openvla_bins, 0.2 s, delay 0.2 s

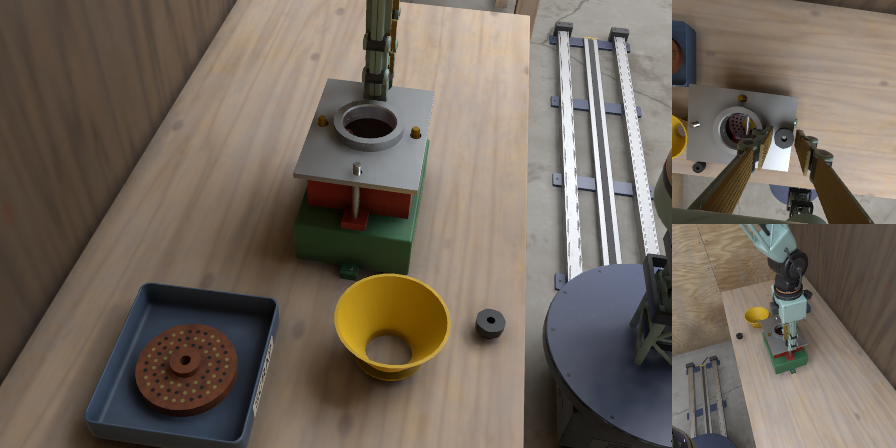R 61 -210 966, 0 70 72, 21 -70 68, 44. Camera 1555, 1 -70 -72

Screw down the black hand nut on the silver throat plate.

128 128 128 128 128 128 0
